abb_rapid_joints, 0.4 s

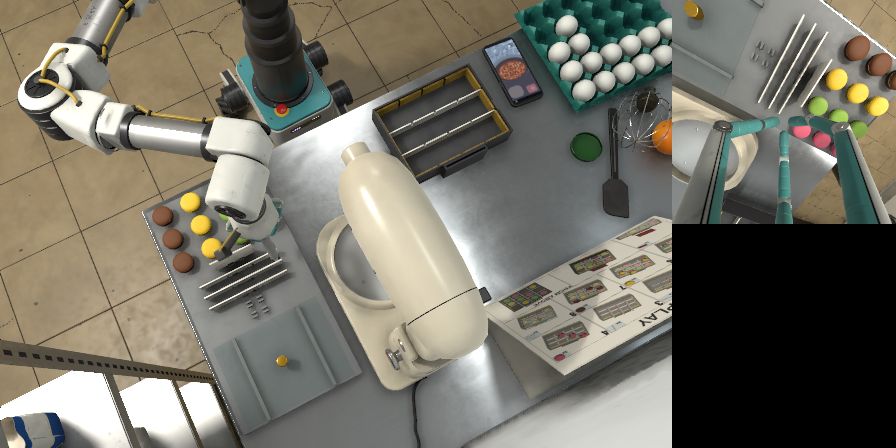R joints 107 49 -88 95 99 -100 -131, 629 -281 101, -1 1 -100, -100 3 1, 15, tips 0 -14 199, 12 7 199, -12 7 200. Torso joints 284. Base. Camera 966 -275 1189, -26 11 -96, 48 87 -3
MoveAbsJ [107.1,48.7,-88.0,95.2,99.5,-100.2,-130.7], vmax, fine, tool0;
g_MoveTo 15.5;
Set_thumb [0.0,-14.1,199.3];
Set_index [12.2,7.1,199.4];
Set_middle [-12.2,7.4,199.7];
Set_torso [283.6];
Set_base [0.0,0.0,0.0];

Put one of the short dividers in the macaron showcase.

MoveAbsJ [104.7,47.7,-88.2,81.4,94.5,-99.7,-144.0], vmax, fine, tool0;
g_MoveTo 15.6;
Set_index [12.3,7.1,199.4];
Set_middle [-12.9,8.1,199.7];
Set_base [0.1,0.0,0.0];
